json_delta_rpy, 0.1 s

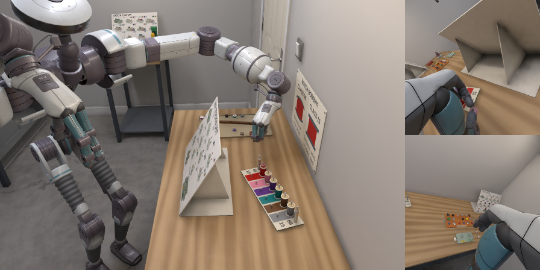R 636 -291 1270, 0 0 -100, 100 0 0, 119, tips 21 -14 152, 30 130 154, 6 130 155. L 667 466 893, 1 -6 -100, -17 98 -6, 3, tips 24 -41 133, 27 -74 136, 9 -55 84. Base. Camera 1231 -547 1643, -56 64 -53, 77 64 -4

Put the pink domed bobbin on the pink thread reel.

{"left": {"position": {"x": 14.8, "y": -16.1, "z": 2.5}, "rotation": {"roll": 0.2, "pitch": 0.0, "yaw": 0.4}, "grip": 0.00}}
